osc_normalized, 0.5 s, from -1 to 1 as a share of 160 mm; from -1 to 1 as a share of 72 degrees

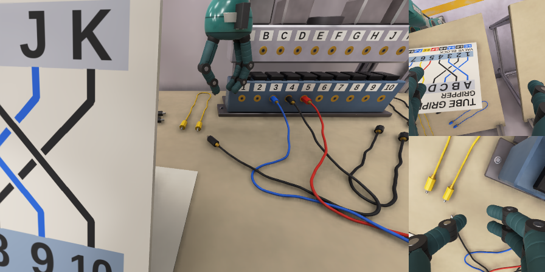R 523 -45 105, 0 -1 -100, 42 -91 1, 25, tips 0 -22 145, 12 20 147, -12 21 147. L 266 449 370, -1 1 -100, 30 95 1, 126, tips 0 75 145, 12 -74 147, -12 -74 147. Base. Head 0 36. Camera 196 0 202, 81 0 -58, 0 -100 0

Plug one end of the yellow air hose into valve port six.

[0.006, 0.306, -0.136, 0.008, 0.004, -0.447, 0.57, 0.000, 0.000, 0.000, 0.000, 0.008, 0.000, 0.000, 0.000, 0.000, 0.000, 0.000, 0.000, 0.000, 0.000, 0.000, -1.00, 0.000, 0.000, 0.000, 0.000, 0.000, 0.000, 0.000, 0.000, 0.000, 0.000, 0.000, 0.000, 0.000, 0.000]
